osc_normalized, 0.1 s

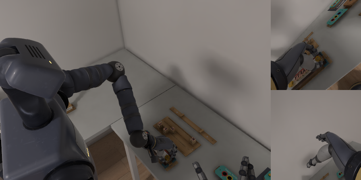R 417 -276 1306, 50 87 3, 85 -50 20, 96, tips 15 -12 123, 21 106 124, 4 106 125, -13 107 122, -28 104 102. L 442 55 867, 5 -1 -100, -100 2 -5, 30, tips 23 -25 124, 23 -70 125, 6 -70 125, -10 -41 66, -21 -39 59. Camera 146 -516 1878, 24 70 -67, 90 -42 -12

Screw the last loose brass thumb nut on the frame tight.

[0.000, 0.000, 0.000, 0.000, 0.000, 0.000, -1.00, 0.000, 0.000, 0.000, 0.000, 0.000, 0.000, 0.000, 0.000, 0.000, 0.000, 0.000, 0.000, 0.000, 0.000, 0.000, -0.003, 0.000, -0.002, 0.005, 0.000, 0.146, 0.36, 0.000, 0.000, 0.000, 0.000, 0.000, 0.000, 0.000, 0.000, 0.000, 0.000, 0.000, 0.000, 0.000, 0.000, 0.000]
